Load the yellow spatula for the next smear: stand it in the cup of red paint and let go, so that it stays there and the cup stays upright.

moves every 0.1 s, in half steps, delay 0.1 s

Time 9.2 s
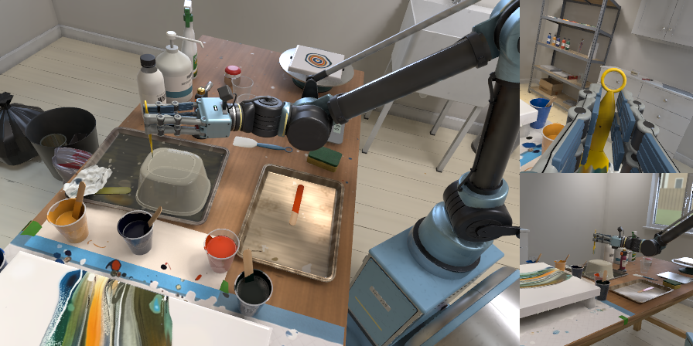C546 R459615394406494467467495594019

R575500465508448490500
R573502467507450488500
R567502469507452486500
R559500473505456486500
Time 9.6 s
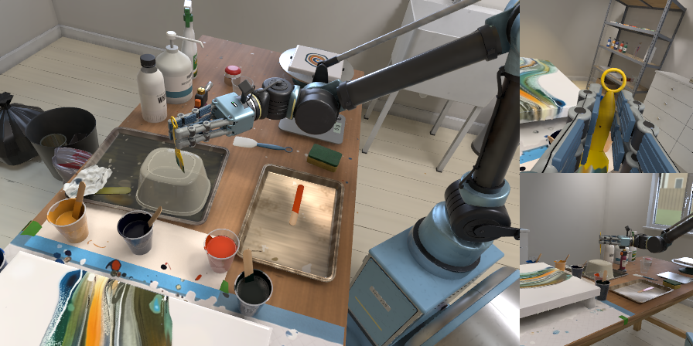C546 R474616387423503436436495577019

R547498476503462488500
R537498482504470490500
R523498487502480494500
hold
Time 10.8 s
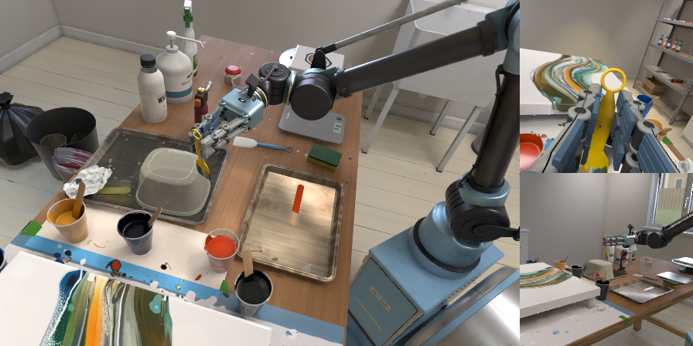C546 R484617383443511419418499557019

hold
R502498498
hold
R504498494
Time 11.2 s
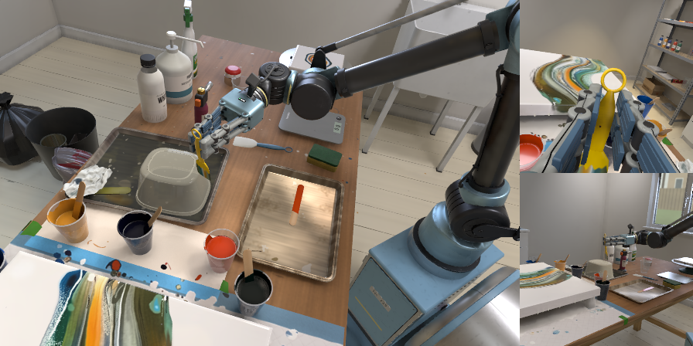C546 R484616382443511419418499557019

R509500476502500498500
R518500451504500496500
R529502423506500496500
R536506406508500496500
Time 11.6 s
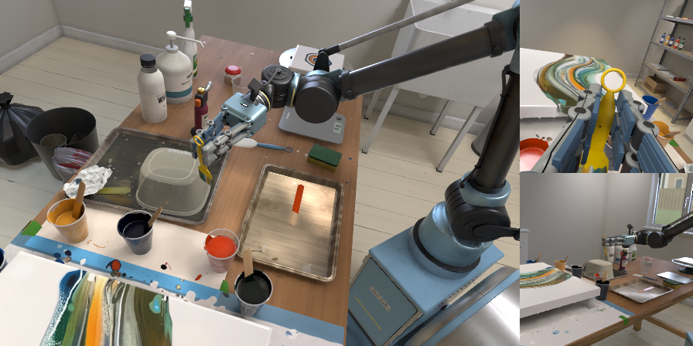C546 R486617376443513419418500557019

R540512396508500494500
R540520396508500494500
R538536402506498496500
R532554417506498498500
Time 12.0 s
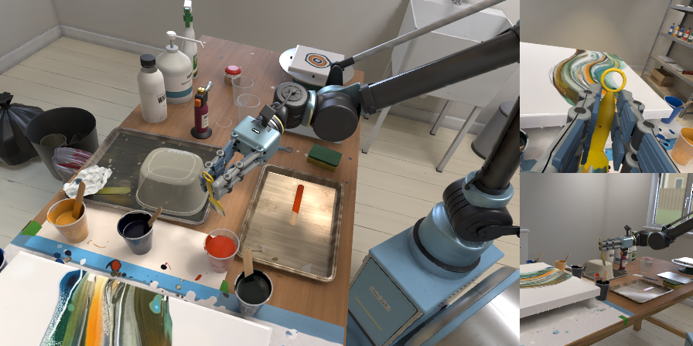C546 R494620356443519420418500558019

R518578449
R507590480
R502586498
R502572502
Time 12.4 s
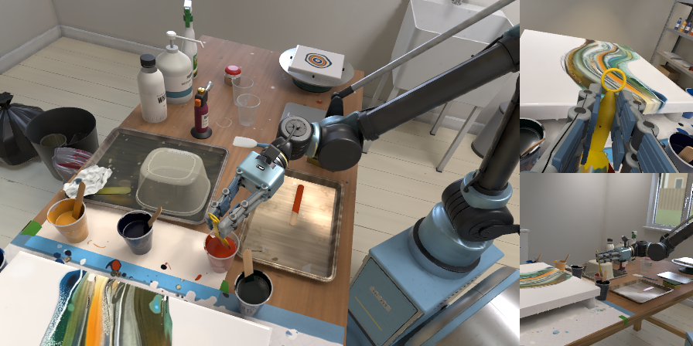C546 R497636347444520420418500557019

R502554500
R500542498
R500532498
R500528498
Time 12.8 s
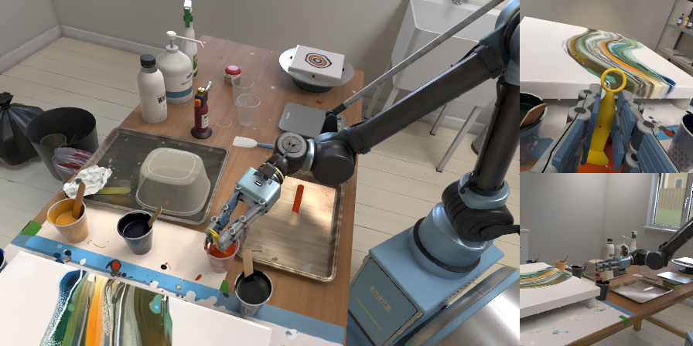C546 R497647347444521420418500557019

R502518498
hold
hold
hold
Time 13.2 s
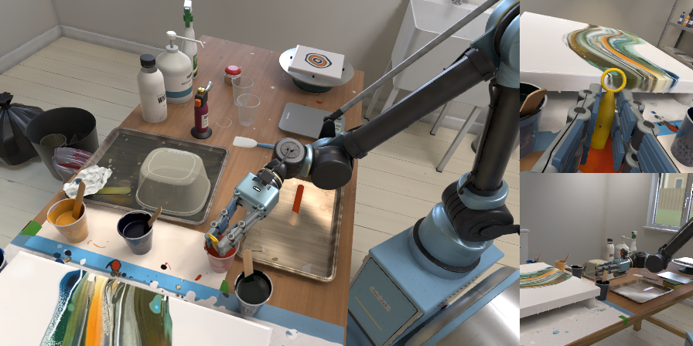C546 R497651347444521420418500557019

hold
hold
hold
hold
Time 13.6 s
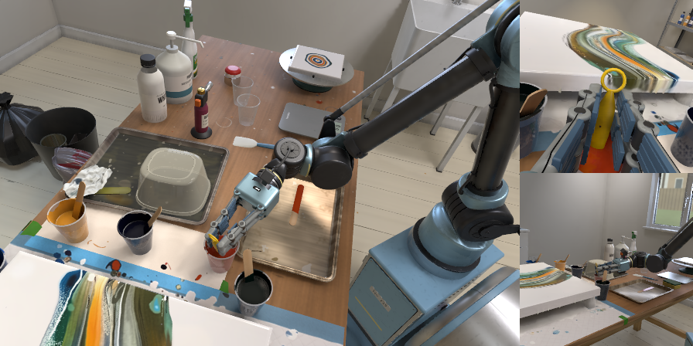C546 R497651347444521420418500557019

hold
R502498498500500500519
hold
hold
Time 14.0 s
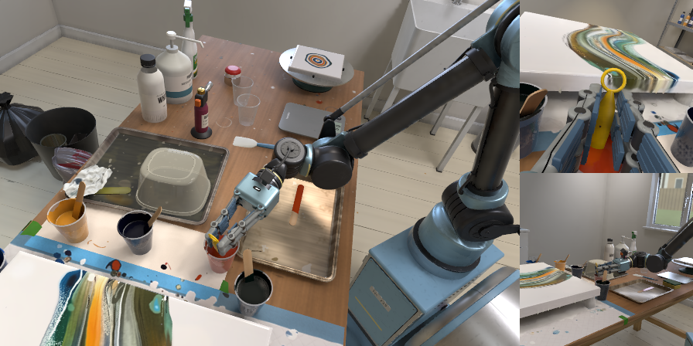C546 R497651347444521420418500557022

hold
R504496504
R513488519
R526476537
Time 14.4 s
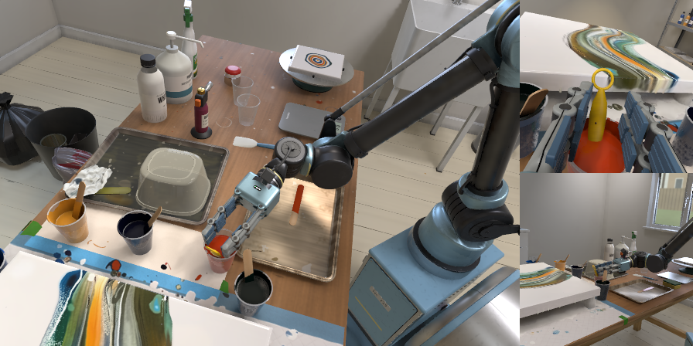C546 R498650348444521420418500557038

R538464552
R545454560
R543450558
R536452551
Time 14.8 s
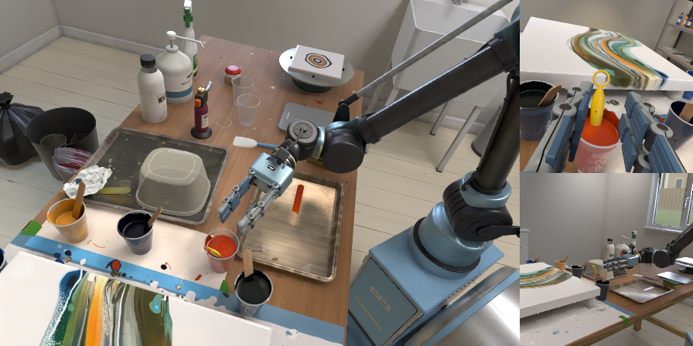C546 R505643359444522420418500557038

R528460539
R519468527
R509482512
hold
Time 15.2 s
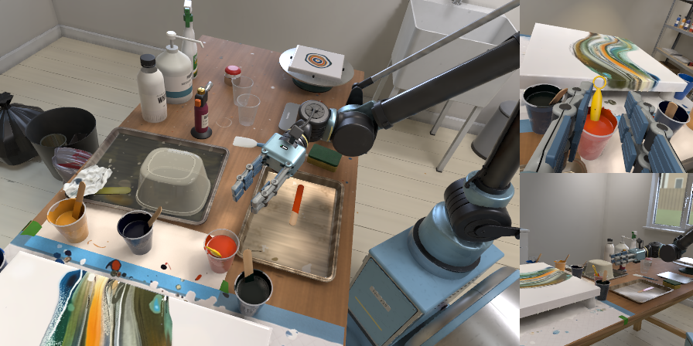C546 R510636367444522420418500557038

hold
hold
hold
hold
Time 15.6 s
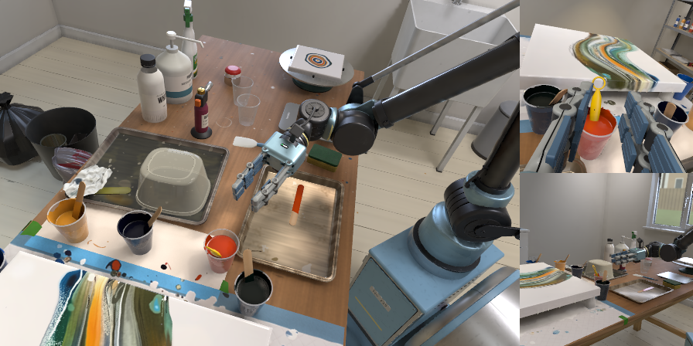C546 R510636367444521420418500557038

hold
hold
hold
hold
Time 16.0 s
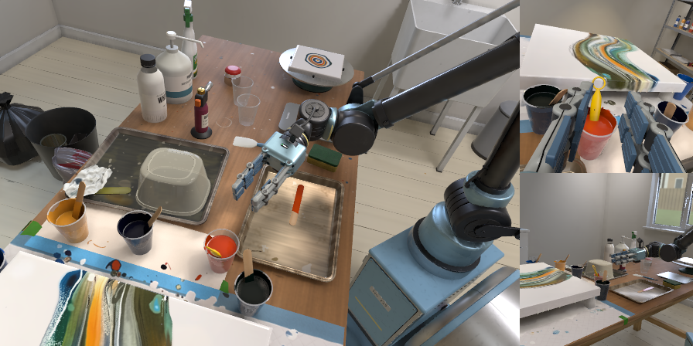C546 R510636367444521420418500557038

hold
hold
hold
hold
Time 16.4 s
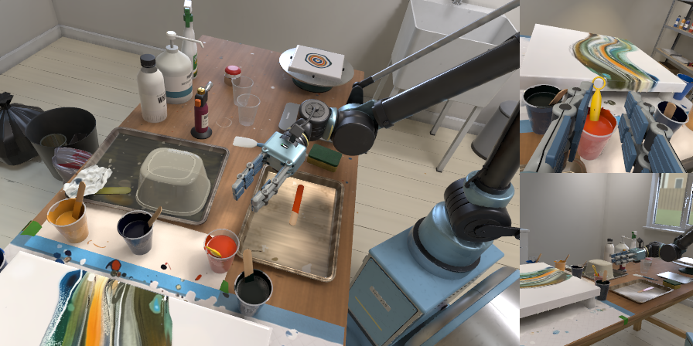C546 R510636367444521420418500557038

hold
hold
hold
hold
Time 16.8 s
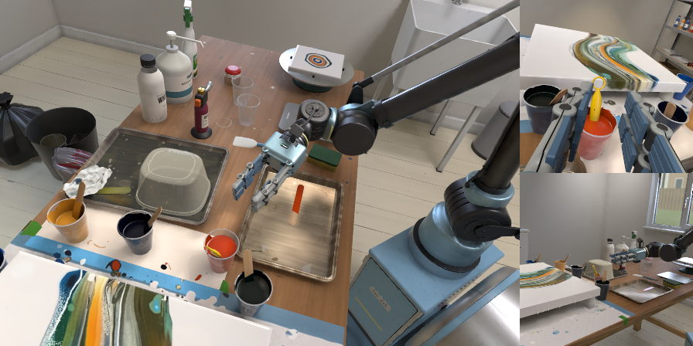C546 R510636367444521420418500557038

done
